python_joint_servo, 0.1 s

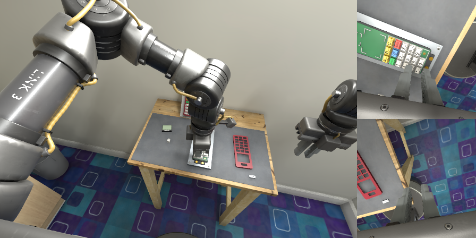R joints 121 45 -123 123 -70 13 -9, 447 -318 111, 0 0 -100, -13 -99 0, 18. L joints 109 -3 -114 105 -61 12 -68, 435 -5 56, 0 0 -100, -100 -8 0, 18. Torso joints 607. Base. Camera 128 12 540, 67 11 -73, 17 -99 0
right.servo_j([2.116, 0.787, -2.144, 2.141, -1.226, 0.230, -0.156])
right.gripper.move(0.018)
left.servo_j([1.910, -0.060, -1.989, 1.837, -1.067, 0.215, -1.180])
left.gripper.move(0.018)
torso.move(0.607)
base.move(0.000, 0.000, 0.000)

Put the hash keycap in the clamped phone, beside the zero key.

right.servo_j([2.114, 0.787, -2.144, 2.141, -1.225, 0.228, -0.156])
left.servo_j([1.902, 0.018, -1.995, 1.854, -1.086, 0.206, -0.904])
torso.move(0.608)
